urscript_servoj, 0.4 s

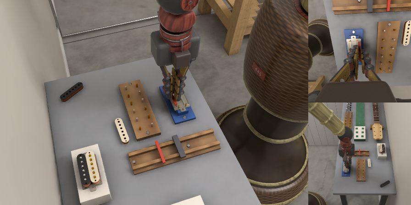R joints -5 13 31 103 1 32 -80, 524 47 57, 0 1 -100, 100 -9 -1, 5. Torso joints 247. Camera 751 464 644, -24 -55 -80, -92 40 0
servoj([-0.0881, 0.2315, 0.5487, 1.8040, 0.0171, 0.5575, -1.4031])
rq_move(245)
set_torso([0.247])

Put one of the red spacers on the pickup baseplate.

servoj([-0.0818, 0.2371, 0.5572, 1.8052, 0.0427, 0.5407, -1.4326])
rq_move(254)
